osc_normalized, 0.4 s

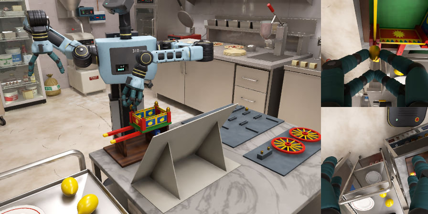R 263 -395 365, 0 0 -100, 0 100 0, 112, tips 19 -66 131, 19 66 131, -19 66 131, -19 -66 131. L 397 -62 210, 13 -39 -91, 94 34 -1, 12, tips 19 14 130, 19 -15 131, -19 -6 128, -19 6 128. Base. Camera 1523 -227 645, -90 25 -37, 28 96 -2

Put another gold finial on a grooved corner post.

[0.000, -0.002, -0.001, 0.000, 0.000, 0.000, -1.00, 0.000, 0.000, 0.000, 0.000, 0.000, 0.000, 0.000, 0.000, 0.000, 0.000, 0.000, 0.000, 0.000, 0.000, 0.000, 0.000, 0.000, 0.000, 1.00, 0.000, 0.048, 0.028, 0.000, -0.058, 0.028, 0.000, -0.062, 0.033, 0.000, 0.060, 0.031, 0.000, 0.000, 0.000]
